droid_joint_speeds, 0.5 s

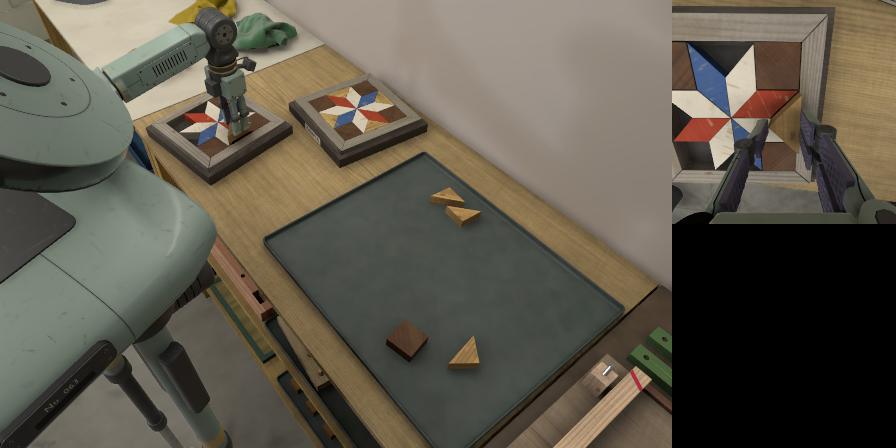R joints -79 105 80 94 75 99 -7, 673 264 85, 0 0 -100, -18 -98 0, 38. Torso joints 610. Base. Camera -35 -512 882, 54 36 -76, 55 -83 -1

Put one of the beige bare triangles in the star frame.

[-0.01, -0.04, 0.03, 0.04, 0.03, -0.04, -0.01, 1.00, 0.000, 0.000, 0.000, 0.000]
